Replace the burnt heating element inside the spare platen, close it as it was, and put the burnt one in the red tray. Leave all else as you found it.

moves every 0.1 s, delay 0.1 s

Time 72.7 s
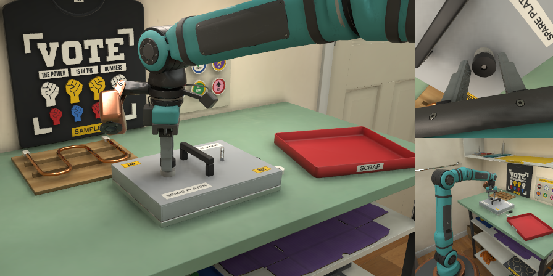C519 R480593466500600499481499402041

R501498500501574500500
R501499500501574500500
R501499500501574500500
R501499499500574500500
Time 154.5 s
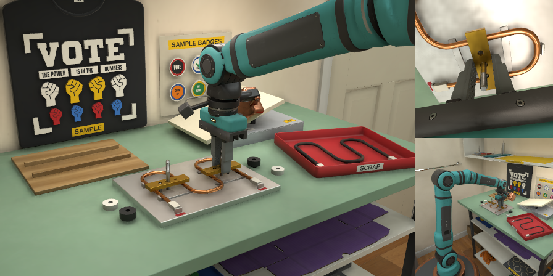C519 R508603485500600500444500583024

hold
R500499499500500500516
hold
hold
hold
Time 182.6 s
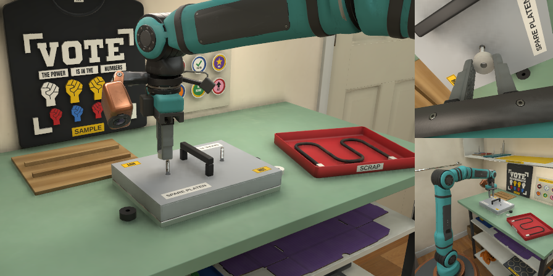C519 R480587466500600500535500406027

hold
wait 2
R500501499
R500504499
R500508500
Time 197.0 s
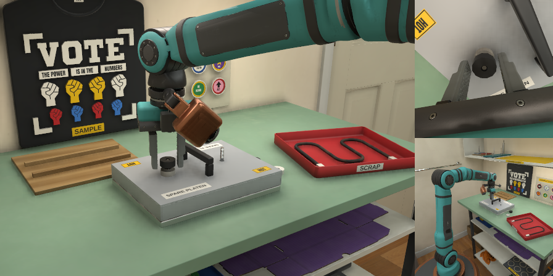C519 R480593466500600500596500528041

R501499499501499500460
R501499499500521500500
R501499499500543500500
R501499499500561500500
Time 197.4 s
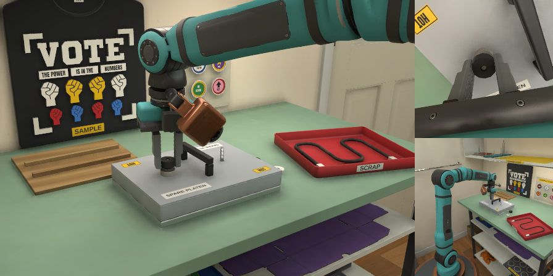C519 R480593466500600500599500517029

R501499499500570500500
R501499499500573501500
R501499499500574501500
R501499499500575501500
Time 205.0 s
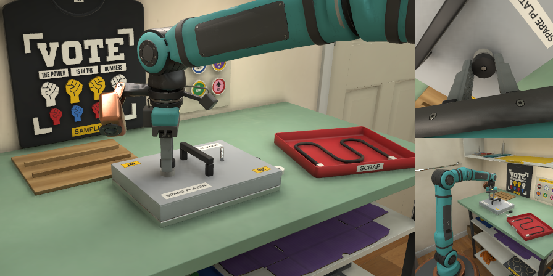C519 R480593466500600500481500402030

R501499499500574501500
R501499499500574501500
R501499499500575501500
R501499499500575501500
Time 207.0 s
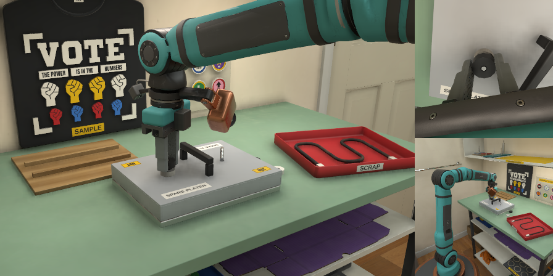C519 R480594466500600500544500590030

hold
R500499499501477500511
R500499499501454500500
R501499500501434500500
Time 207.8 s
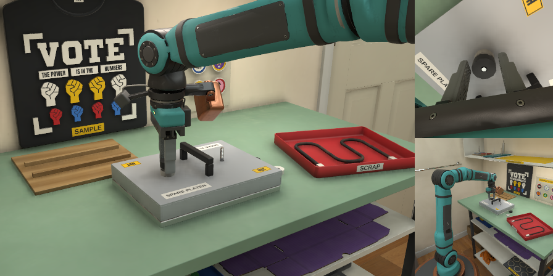C519 R480594466500600500453500588041

R501498499501423500500
R501499500501423500500
R501499500500423500500
R501499500500422500500
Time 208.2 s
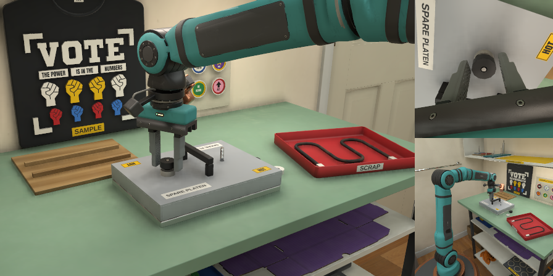C519 R480594466500600500404500527041

R501498500500422500500
R501498500500422500500
R501498499500423501500
R501499499500423501500
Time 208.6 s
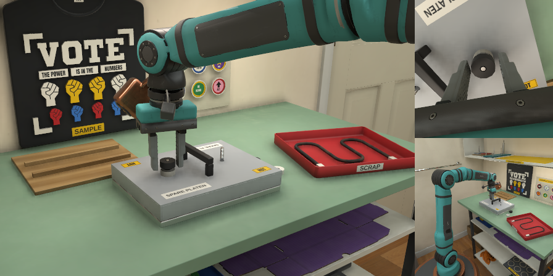C519 R480594466500600500415500447041

R501499499500423500500
R502499500500423500500
R501499500500423500500
R501499500500423500500
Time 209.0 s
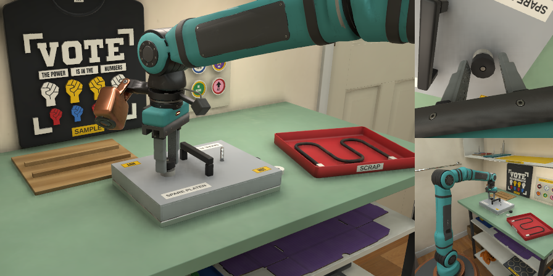C519 R480594466500600500480500402041

R501499500500422500500
R501499499500422500500
R501499500500422500500
R501498500500423500500
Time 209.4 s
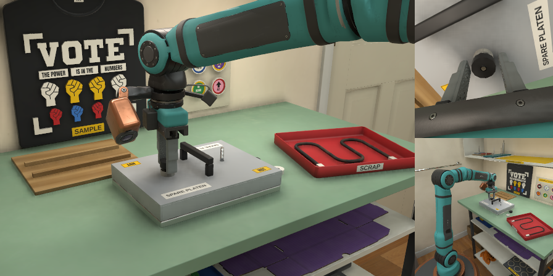C519 R480594466499600500558501419041

R501498500500423500500
R501498499500423499500
R501499499500423499500
R501499499500423499500
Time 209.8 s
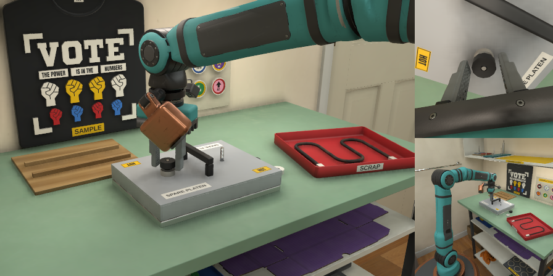C519 R480594466500600500599500486041

R501499500501426500500
R501499500501445500500
hold
hold
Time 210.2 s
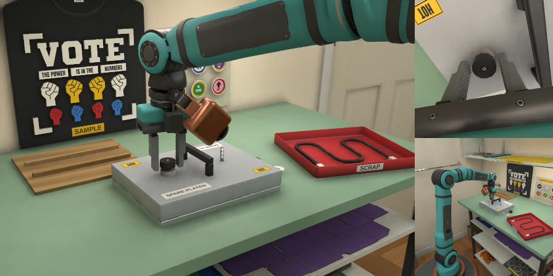C519 R480594466499600500587500549041

R501499499500500500460
R501499499500521500500
R501498500500544500500
R501498499500563500500
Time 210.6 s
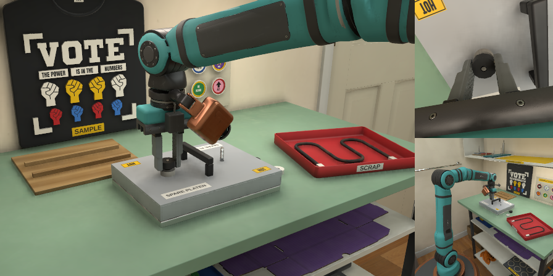C519 R480594466500600501593500538029

R501499499500573500500
R501498499500577500500
R501498499500578501500
R501498499500578501500
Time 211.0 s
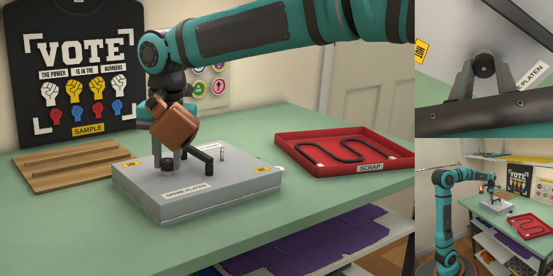C519 R480594466500600501592500461029

R501498499500577501500
R501498499500577501500
R501498499500577501500
R501498499500577501500
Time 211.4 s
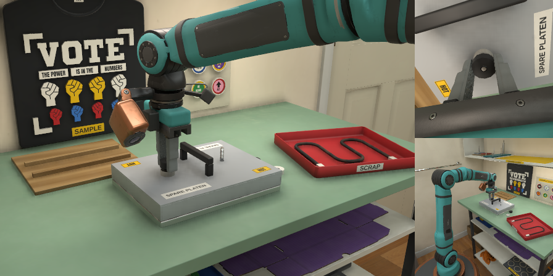C519 R480594466500600500535500406029

R501499499500578501500
R501499499500578501500
R501499499500578501500
R501499499500577501500
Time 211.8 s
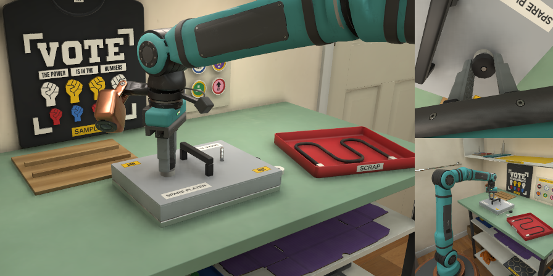C519 R480594466500600500455500410029

R501499499500577501500
R501499499500577501500
R501498499500578501500
R501498499500578500500
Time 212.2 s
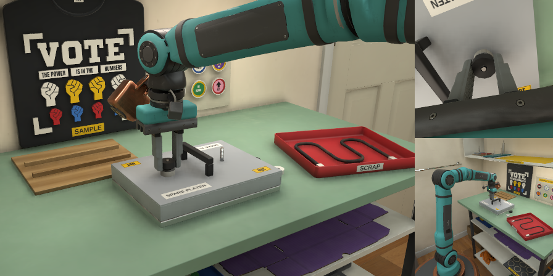C519 R480594466500600499404500471029

R501498499500578500500
R501498499500577500500
R501498499500577500500
R501499499500577500500
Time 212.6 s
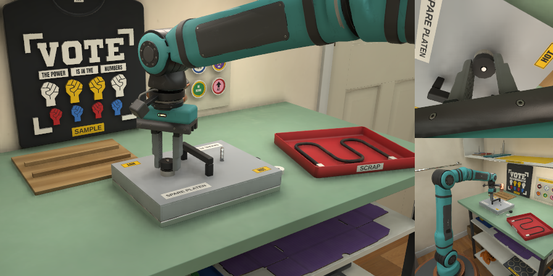C519 R480594466500600499413500550029

R501499499501577500500
R501499499500578500500
R501499499500578500500
R501498499500578500500
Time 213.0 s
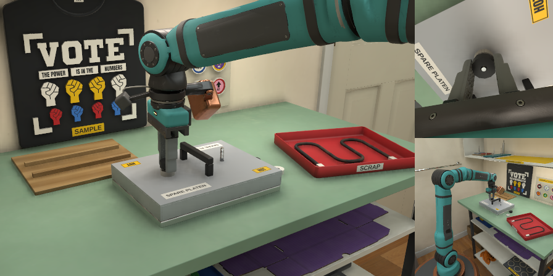C519 R480594466499600500477500597029

R501498499500574500500
R501498499500555500500
hold
hold
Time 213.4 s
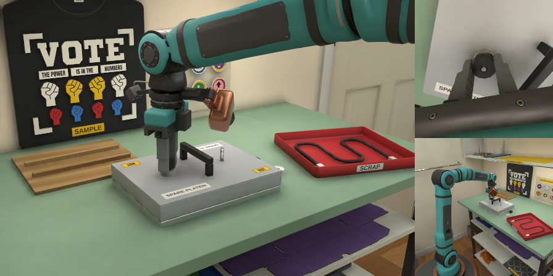C519 R480594466499600500541500591029

hold
hold
hold
R501498499500478500512
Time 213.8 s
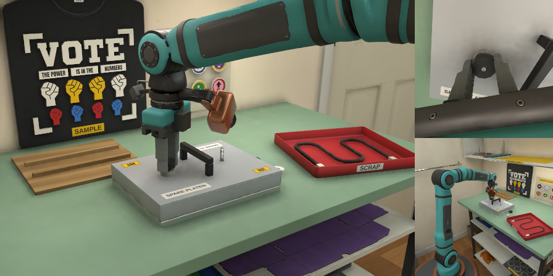C519 R480594466499600500545500590029

R501498499500456500500
R501498500500437500500
R501499500501429500500
R501499500501427500500
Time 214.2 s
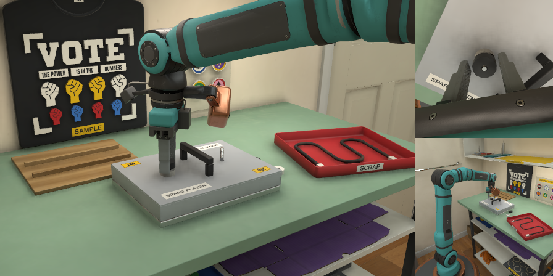C519 R480594466500600500494500600041

R501499499501426500500
R501499499501426500500
R501499500501425500500
R501499500500425500500
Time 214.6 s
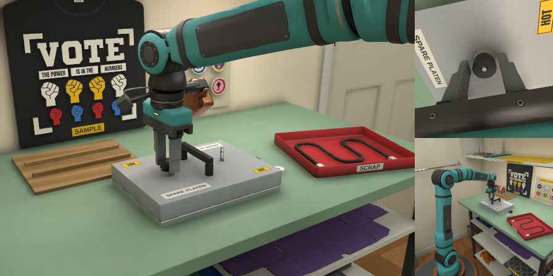C519 R480594466500600500426500567041

R501499500500425500500
R501499500500426500500
R501499499500426500500
R501498499500426500500
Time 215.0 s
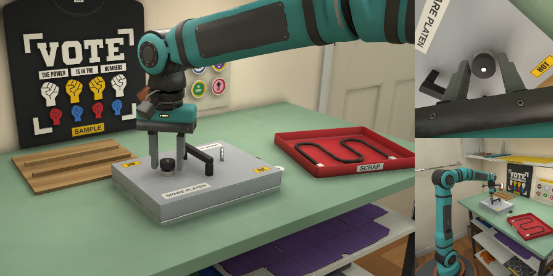C519 R480594466500600500400500494041

R501498499500426500500
R501498500500426501500
R501499500500426501500
R501499500500426501500
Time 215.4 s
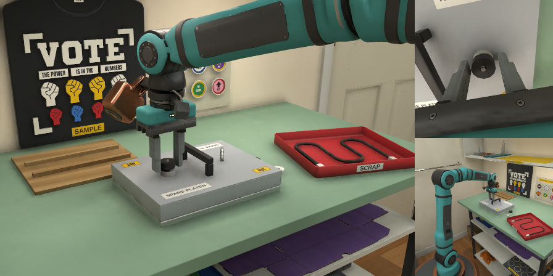C519 R480594466500600500433500425041

R501499500500426500500
R501499500500425500500
R501499500500425500500
R501499499500425500500
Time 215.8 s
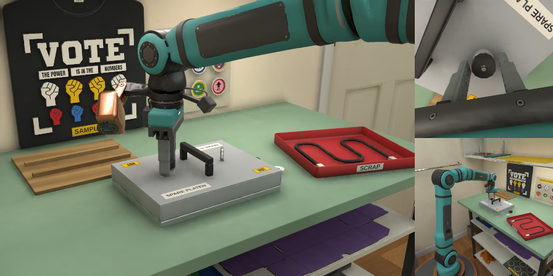C519 R480594466500600500506500400041

R501498499500426500500
R501498499500426500500
R501498500500430499500
R501499500500448499500
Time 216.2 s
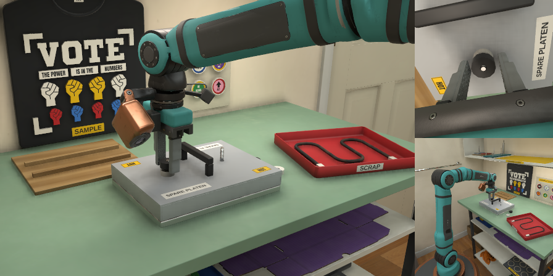C519 R480594466499600500574501433041

R501499500500469499500
hold
R501499500500499500460
R501499500500521500500
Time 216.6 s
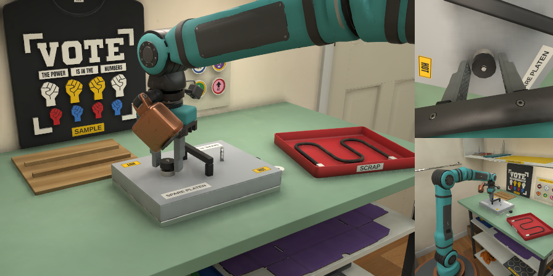C519 R480594466500600500589500455029

R501499500500543501500
R501499500500561501500
R501499500500570501500
R501499499500573501500
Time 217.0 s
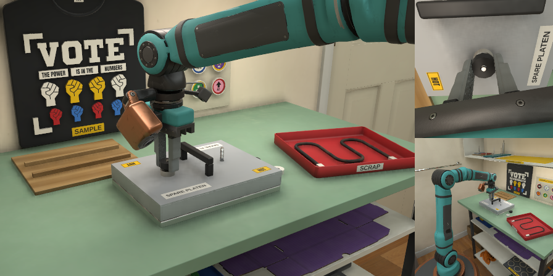C519 R480594466500600500556500417029

R501499499500574501500
R501499499500575501500
R501499499500575501500
R501499499500575501500
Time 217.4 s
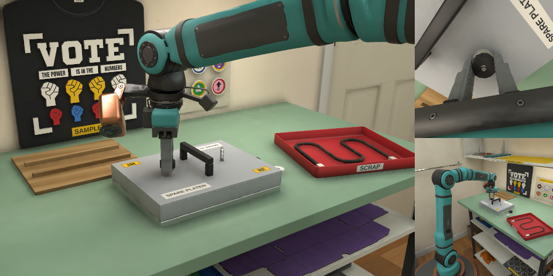C519 R480594466500600500481500402029

R501499499500574500500
R501499499500574500500
R501499499500574500500
R501499499500574500500
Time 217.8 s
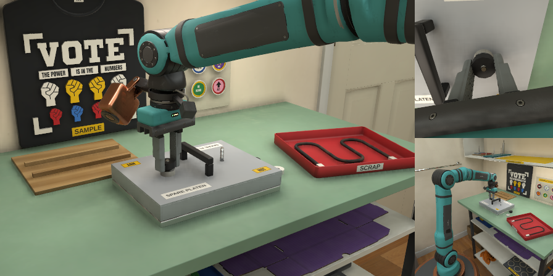C519 R480594466500600500417500444029

R501499499500575501500
R501499499500575500500
R501499499500575500500
R501499499500574500500
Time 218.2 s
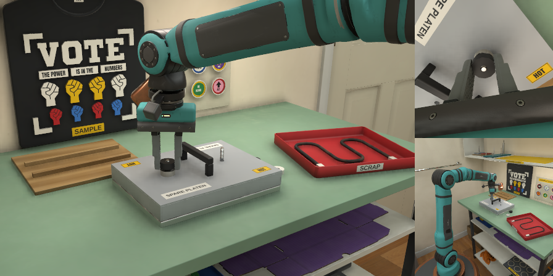C519 R480594466500600500402500519029

R501499499500574500500
R501499499500575500500
R501499499500575500500
R501499499500575500500
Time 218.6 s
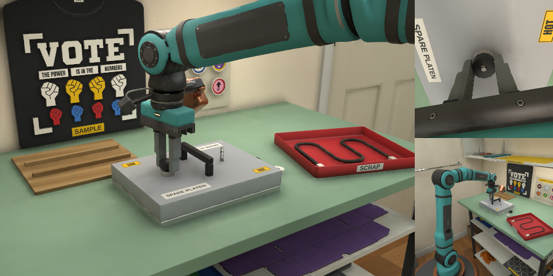C519 R480594466500600500444500583029

R501499499500571500500
R500499499500553500500
R500499499500532500500
hold
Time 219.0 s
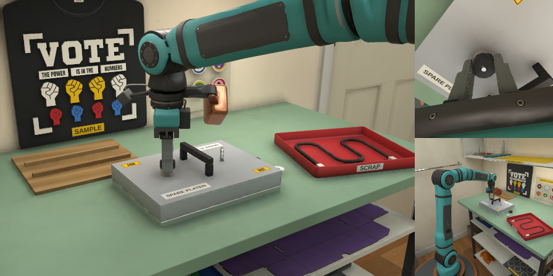C519 R480594466500600500502500600029

hold
hold
hold
R501499499500501500517
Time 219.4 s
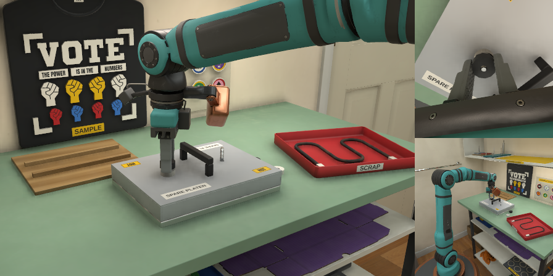C519 R480594466500600500506500600029

hold
hold
hold
R501495500
R505480502
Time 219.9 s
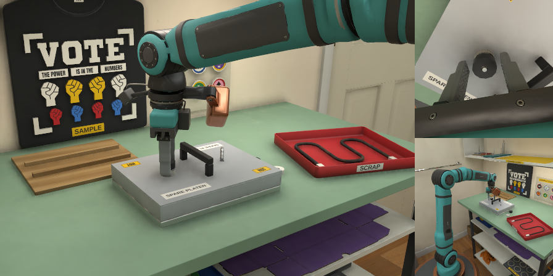C519 R480594466500600500507500600046

R510464505500499501500
R523457510500492501500
R535462516500484501500
R545479521500478500500
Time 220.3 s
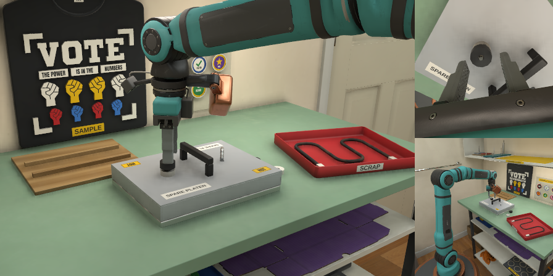C519 R483585467499600500504500600046

R551493524500475500500
R553504525500474499500
R554510526500473499500
R554512525501473500500
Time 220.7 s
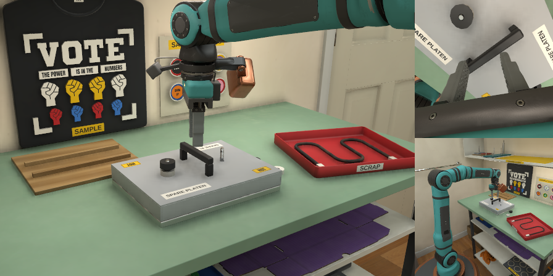C519 R498583475499600499478500598046

R554513525501473500500
R554513525501473500500
R554514526501473500500
R554514526501473500500
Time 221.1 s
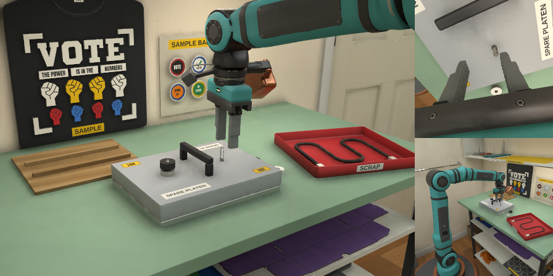C519 R514587483499600500451500587046

R554514525501473499500
R554516524501473499500
R551519523501474499500
R543524520500478500500
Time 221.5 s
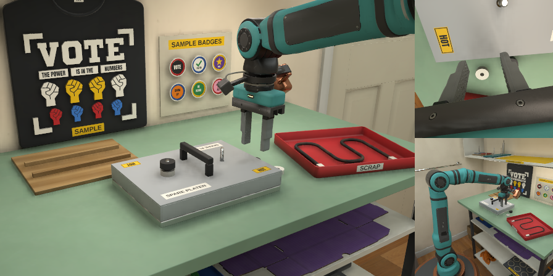C519 R530592491500600500428500570046

R534527515500484500500
R521522509500490500500
R511513505
hold
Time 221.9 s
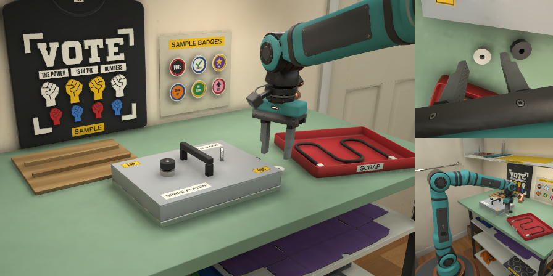C519 R540599496499600499417500556046

R501501500
hold
hold
hold
hold
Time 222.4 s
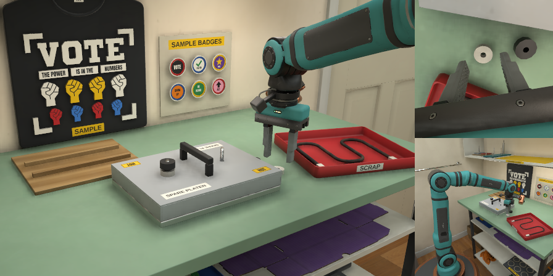C519 R541600496500600500417500555046

hold
R499499498
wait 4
R501509500
R501519500
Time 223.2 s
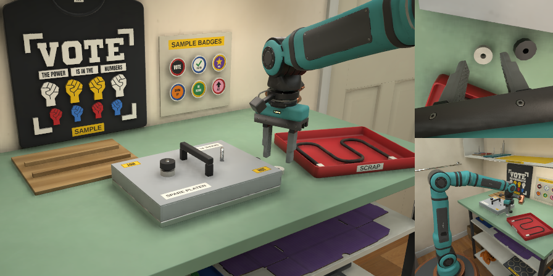C519 R541600496500600500417500555046

R501524500
R501521499
R501513499501500500500
R501507498
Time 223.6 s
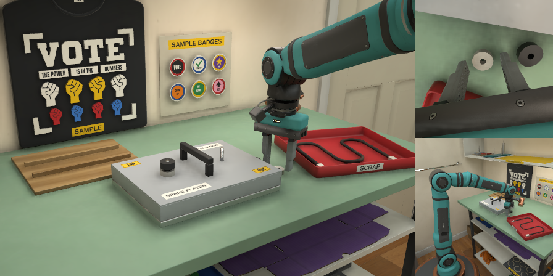C519 R541607496500600500417500555046

R500502499
hold
hold
R500499499500500500460
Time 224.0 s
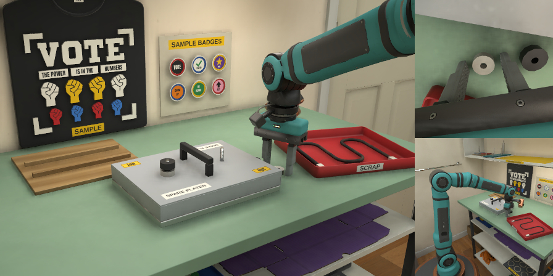C519 R541609496500600500417499555046

R500499499500500500460
R500499499500500500464
hold
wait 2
R497483498
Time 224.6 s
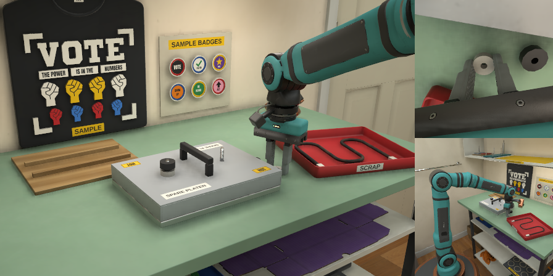C519 R541609496500600500417500555027

R493469497500498500500
R486460494500492500500
R480461492500485500500
R474468491500480500500
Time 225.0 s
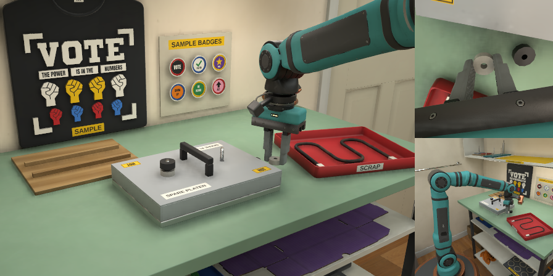C519 R538599495500600500414500550027

R470473490500478500500
R467478488500477500500
R465482487500476500500
R463485487500476501500
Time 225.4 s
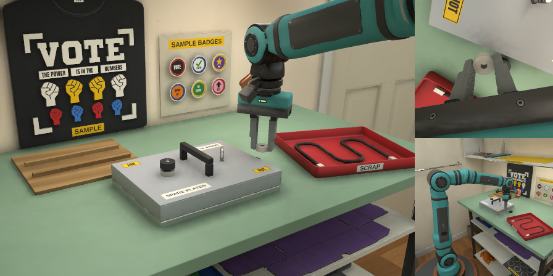C519 R528592492500600500404500528027

R462486487500476501500
R462487487500476501500
R462487487500477501500
R464491487500478500500
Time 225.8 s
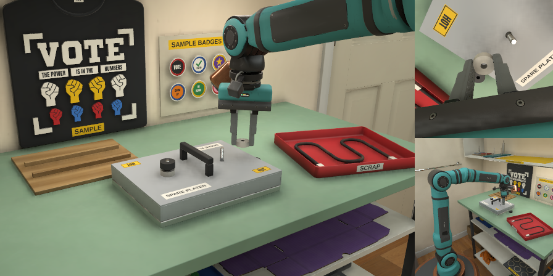C519 R516588488500600501400500503027

R468494488500481500500
R478497491500487500500
R488498495
hold
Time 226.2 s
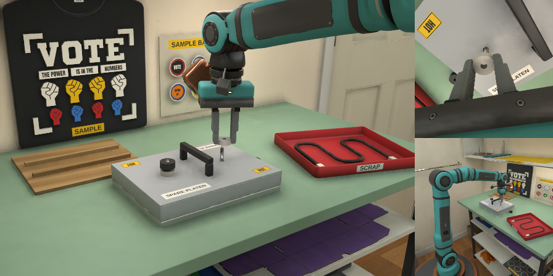C519 R508587485500600501401500486027

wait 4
R501499500
hold
hold
R501502499
R502504499
